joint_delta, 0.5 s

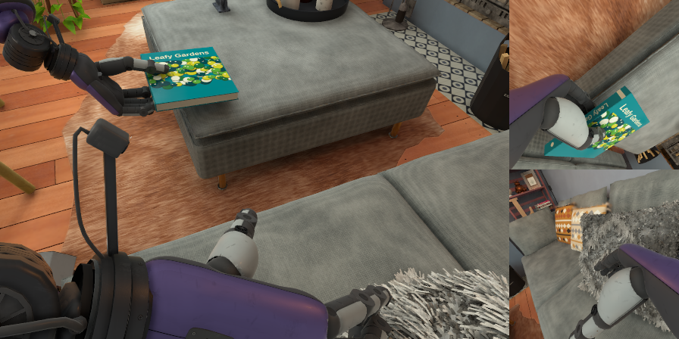R joints 51 21 -52 110 -2 -77 120, 898 -49 636, 50 60 -62, 73 -68 -7, 168, tips 26 -19 216, 37 182 218, 7 183 219, -22 184 213, -49 181 180. L joints 17 80 -55 122 -19 -51 -74, 645 654 467, 98 21 -3, 3 0 100, 20, tips 27 -59 218, 36 -105 218, 7 -105 218, -22 -105 212, -48 -107 191. Torso joints 197. Camera 795 -241 1057, 10 65 -76, 99 -13 2

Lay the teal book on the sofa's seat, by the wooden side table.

Rt500500500i500500500l500500500 L479511484551421544473485t501470489i499514496m500507498r500502500l501501500
